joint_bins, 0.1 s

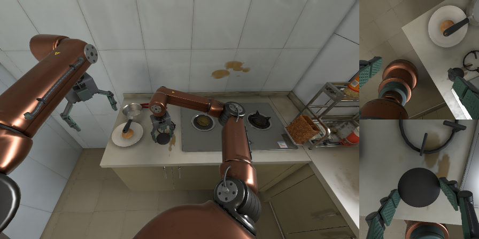R joints 58 75 -38 99 -93 99 -122, 542 -345 75, 0 0 -100, -40 -92 0, 85. L joints 137 16 -99 45 136 -98 55, 637 -111 352, 0 0 -100, 0 -100 0, 138. Torso joints 302. Camera 133 -57 780, 46 -48 -75, -72 -69 0

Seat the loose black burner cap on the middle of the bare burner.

121 137 131 126 131 125 126 129 128 128 128 128 128 128 128 255 128
